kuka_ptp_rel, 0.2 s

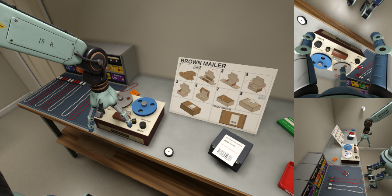R joints 11 0 124 2 48 -103, 338 -68 1020, 0 0 -100, 0 100 0, 142, tips 0 -82 147, 71 41 147, -71 41 147. Torso joints 263. Base. Camera 55 -397 1454, 66 37 -65, 43 -90 -8

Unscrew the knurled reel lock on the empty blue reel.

PTP_REL {A1 -0.07, A2 -0.06, A3 0.05, A4 -0.04, A5 -0.01, A6 0.09}
SET_base({forward 28.7, left -32.2, turn_left 1.20})
